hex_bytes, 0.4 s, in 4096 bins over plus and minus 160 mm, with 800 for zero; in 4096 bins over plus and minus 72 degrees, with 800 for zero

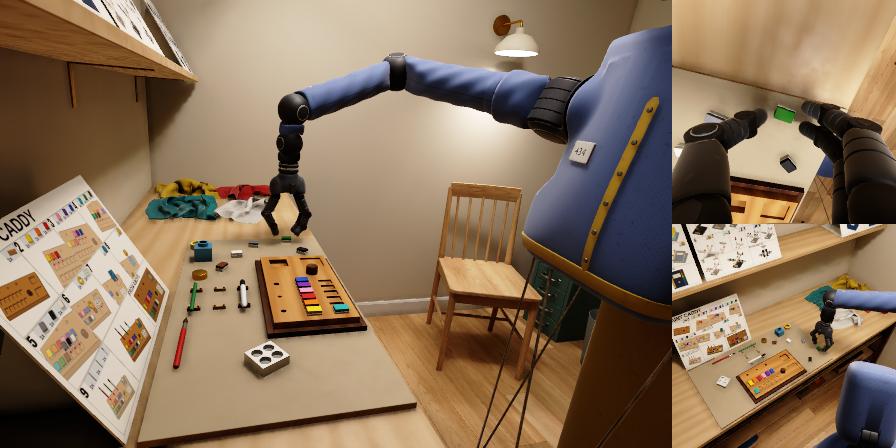R -126 383 1152, 0 100 0, 90 0 43, 43, tips 0 -34 177, 15 32 178, -15 32 178. Base. Camera 1237, 2 30 96, 100 -8 0

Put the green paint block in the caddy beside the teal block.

8007F68AB800800800B7D800800800800800800800800800800800800
